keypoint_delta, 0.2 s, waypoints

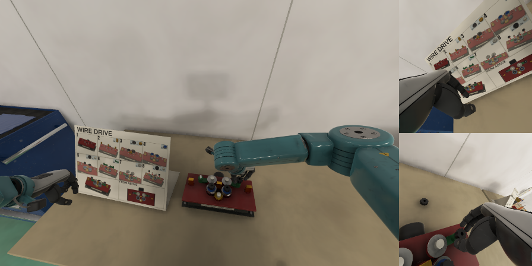R 161 486 336, 1 100 1, 89 -1 46, 28, tips 16 25 124, 24 69 125, 7 68 125. L -408 435 237, 0 100 0, 10 0 -99, 9, tips 15 -29 125, 15 -64 125, 6 -44 74. Base. Camera 598, 0 61 79, 100 0 0

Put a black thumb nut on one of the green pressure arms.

R501498502479500473515501523t499484500i500516500m500516500 L500500501499499495500499504t500500500i500500500m500500500 B500500500
